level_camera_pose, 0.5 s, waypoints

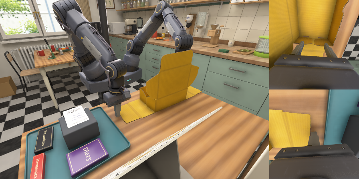R -90 399 481, -6 100 -1, -78 -5 -62, 0. L 246 335 683, 0 100 1, -50 0 86, 73. Base. Camera 419, -1 49 87, 100 2 0
R477600370494600499422495438000 L562584421500600501450500586073 B500500500

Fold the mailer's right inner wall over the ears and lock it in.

R479596372511599489421502438000 L561586421500600500450500586073
